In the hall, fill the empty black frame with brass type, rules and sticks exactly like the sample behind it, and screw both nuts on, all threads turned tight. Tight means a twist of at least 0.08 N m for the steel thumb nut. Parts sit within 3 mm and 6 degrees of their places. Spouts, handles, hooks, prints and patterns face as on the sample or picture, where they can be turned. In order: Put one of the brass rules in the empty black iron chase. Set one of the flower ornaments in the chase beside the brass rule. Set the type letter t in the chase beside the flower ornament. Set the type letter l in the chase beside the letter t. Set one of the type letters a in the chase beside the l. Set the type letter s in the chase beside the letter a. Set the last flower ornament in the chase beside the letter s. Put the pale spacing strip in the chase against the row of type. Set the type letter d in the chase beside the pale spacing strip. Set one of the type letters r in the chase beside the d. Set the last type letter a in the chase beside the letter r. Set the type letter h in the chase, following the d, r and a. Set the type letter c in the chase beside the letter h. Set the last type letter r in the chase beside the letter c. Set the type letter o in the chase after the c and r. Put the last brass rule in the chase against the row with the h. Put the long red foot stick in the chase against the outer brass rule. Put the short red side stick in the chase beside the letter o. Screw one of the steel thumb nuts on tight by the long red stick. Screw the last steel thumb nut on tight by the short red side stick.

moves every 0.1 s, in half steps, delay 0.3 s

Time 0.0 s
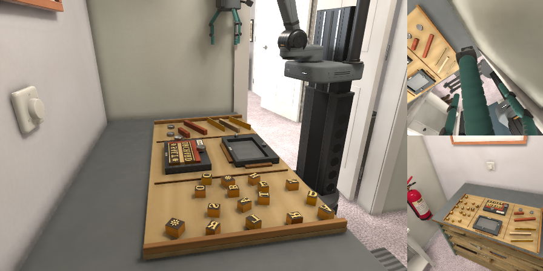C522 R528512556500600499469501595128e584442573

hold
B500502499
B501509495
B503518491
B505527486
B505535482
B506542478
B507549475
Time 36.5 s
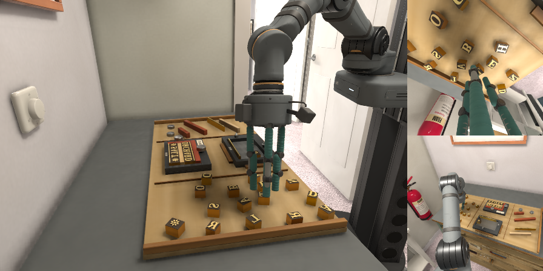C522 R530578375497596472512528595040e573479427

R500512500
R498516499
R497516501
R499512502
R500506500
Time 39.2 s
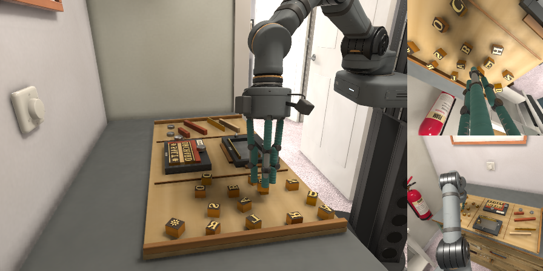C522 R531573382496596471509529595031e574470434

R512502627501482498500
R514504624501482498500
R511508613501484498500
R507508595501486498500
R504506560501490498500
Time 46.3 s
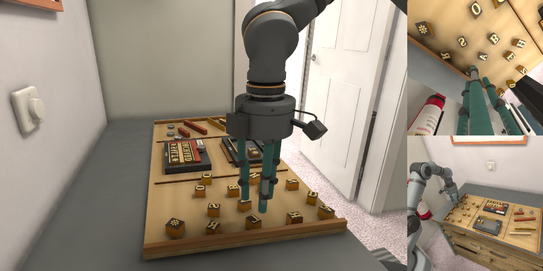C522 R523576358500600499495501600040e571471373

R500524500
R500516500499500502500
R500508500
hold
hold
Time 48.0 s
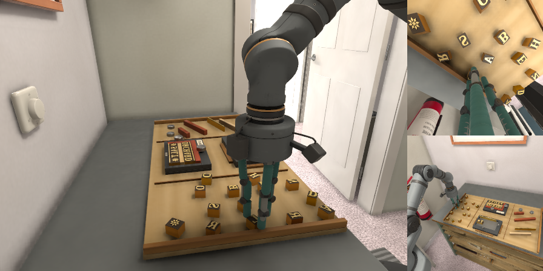C522 R523583358500600499494501600031e569474372

R515442617499458497500
R519458631499450497500
R517480637501448498500
R517494637501448498500
R518502636501448498500
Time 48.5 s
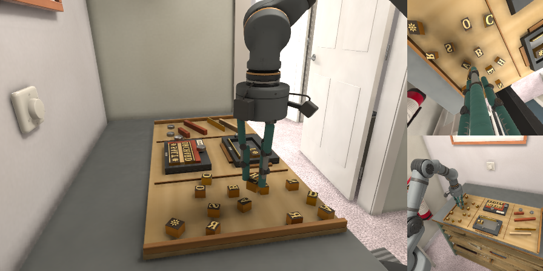C522 R526570383499600498462501593031e574462390

R517504635501448498500
R518510633502448501500
R517516630502448501500
R515518617500452500500
R512516599500460500500
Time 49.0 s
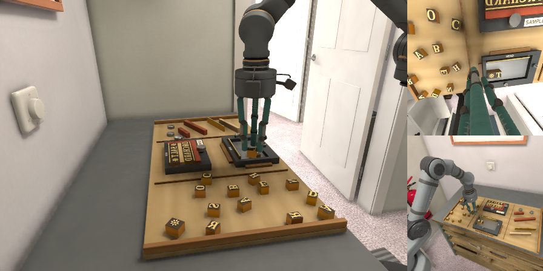C522 R530571420500600499423501564031e575459414

R507512567502474501500
R504506533502488501500
R501502510503496499500
hold
hold
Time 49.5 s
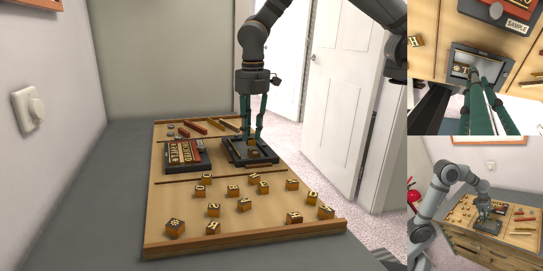C522 R533575442500600498407500538031e574461430

hold
R498498499
R497500498
R497506498
R498514499
R500522500
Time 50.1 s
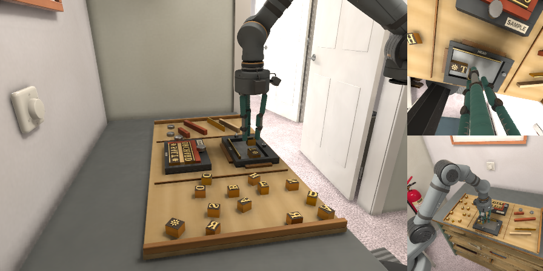C522 R533575443500600499407500538031e574461430

R500526500
R500522500
R501514498
R500508496
R500502496
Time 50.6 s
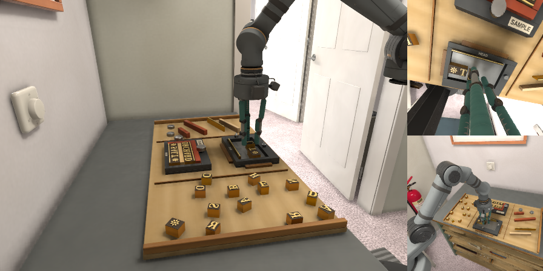C522 R532580442500600499407500538031e571464431

R499500497500498500500
hold
hold
R502500501500500500510
R502500501500500500506
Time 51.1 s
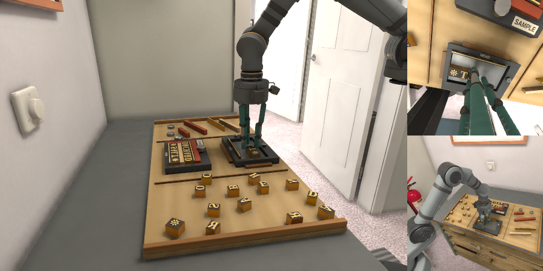C522 R532581442500600499407500537031e571465430

hold
R500500500
R499498497
R499488497500502500500
R498478492500506500500
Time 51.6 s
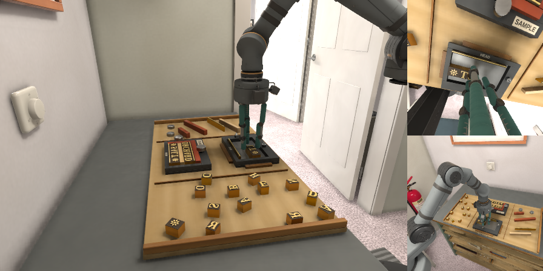C522 R532581442500600499407500537037e571465430

R495480474500518500500
R487486451500534500503
R479492421500554500500
R474498397500570500500
R472500384500578500500
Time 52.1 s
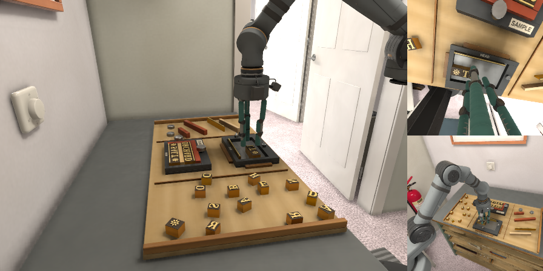C522 R531578438500600499411500546037e572463426

R471500383500582500500
R469502382500584500500
R470504381500584500500
R470506381499584502500
R471510386499582502500
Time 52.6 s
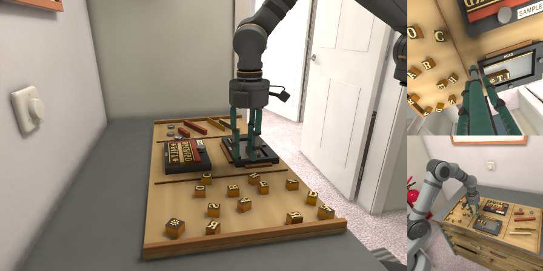C522 R524577409500600500460500592040e568465404

R475512400499572502500
R478510418499558502500
R486508448499536502500
R493504475499518502500
R498500492
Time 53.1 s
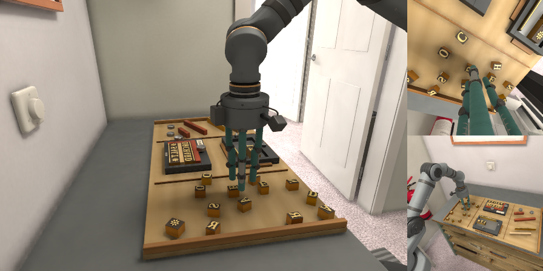C522 R517579379500600500531500595040e566474385

R498500499500502500500
hold
hold
hold
hold
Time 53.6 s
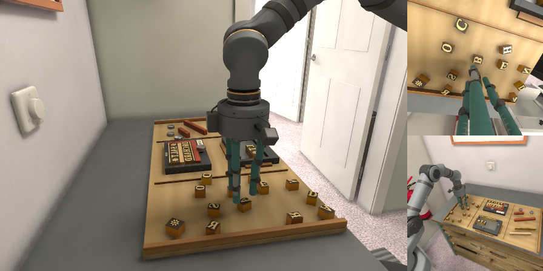C522 R516580374500600500543500590040e565475383

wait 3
R502504501500502500500
R503510502
R502514501497502501500
R500514500
R502510501
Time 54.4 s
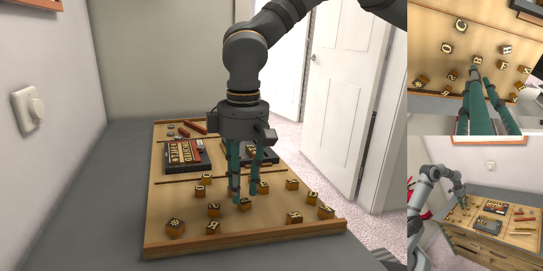C522 R517581374500600500544500590040e565475383

R500506500
hold
hold
R500500500500500500487
hold
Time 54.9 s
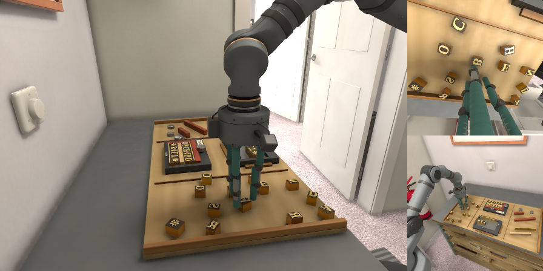C522 R516584374500600499544501590040e564476383

hold
hold
hold
hold
hold
hold
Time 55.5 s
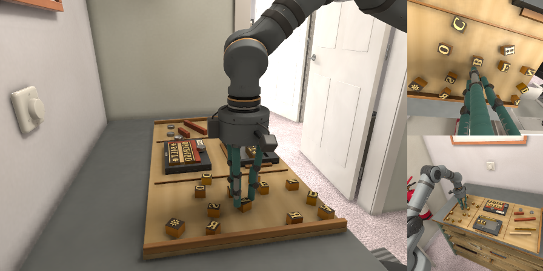C522 R517584374500600499544501590031e564476383

R502486501e508496493
R501470505e514488496
R506450522502504501500e516470512
R510442547501508498500
R516456583499514497500
R523480611498518499500
R528496623500522500500
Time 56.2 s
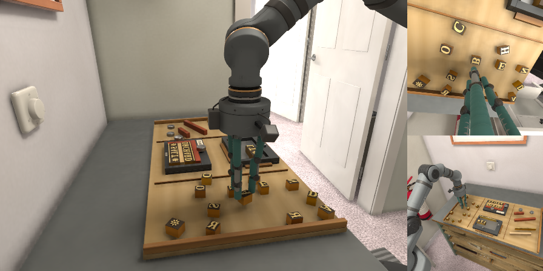C522 R517576377499600499546501589031e568470386

R530500628501522498500
R530502628501522498500
R528502630500522500500
R530506628500522500500
R529508626501520498500
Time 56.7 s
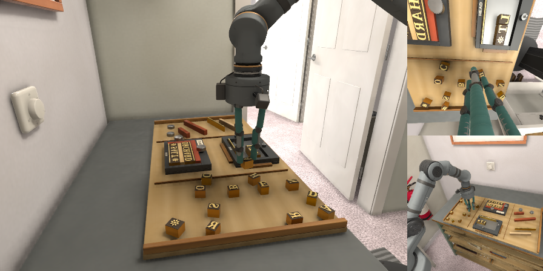C522 R523572408499600499561501579031e572464405

R524510614501518498500
R519510594500516500500
R513508561500510500500
R507504532502506501500
hold
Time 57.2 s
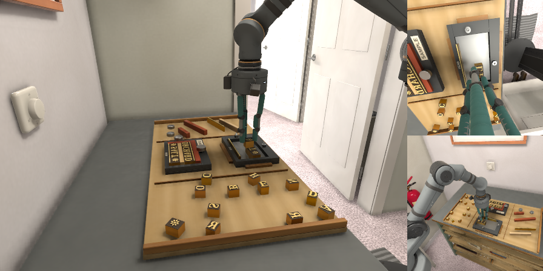C522 R530574441500600498575501566031e574465426

hold
hold
R500500500
hold
R499498502
